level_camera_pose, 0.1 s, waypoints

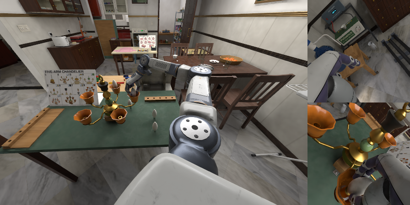R -139 404 592, -2 100 -2, -94 -2 -33, 26, tips 14 27 124, 24 67 125, 6 68 125, -10 43 56, -22 42 51. L -607 298 -391, -9 100 0, 99 9 5, 96, tips 15 10 124, 24 -101 126, 6 -104 125, -10 -40 66, -22 -39 59. Base. Head -63 40. Camera 1374, 0 64 77, 100 0 0
R465601398498600498406498467026t500500500i500500500m500500500r500500500l500500500 L348574152491600500599509505096t500500500i500500500m500500500r500500500l500500500 B500500500 E500500

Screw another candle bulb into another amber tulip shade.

R465601398498600499401498514012t503533487i498483494m499482493r500500501 L348574152492600500599508505096i500497499 E504500
